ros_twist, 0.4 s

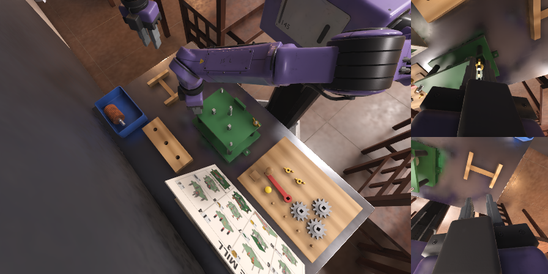R 495 -278 261, 0 1 -100, 54 -84 -1, 28. L 490 -58 136, 0 0 -100, -53 -84 0, 17. Base. Camera 633 249 736, -16 -32 -93, -80 59 -6

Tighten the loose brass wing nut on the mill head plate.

right_twist: {linear: {x: 0.000, y: 0.000, z: 0.000}, angular: {x: 0.00, y: 0.00, z: 0.00}}
right_gripper: {position: 0.028}
left_twist: {linear: {x: 0.000, y: 0.000, z: 0.000}, angular: {x: 0.00, y: 0.00, z: -1.63}}
left_gripper: {position: 0.000}
cmd_vel: {linear: {x: 0.000, y: 0.000}, angular: {z: 0.000}}
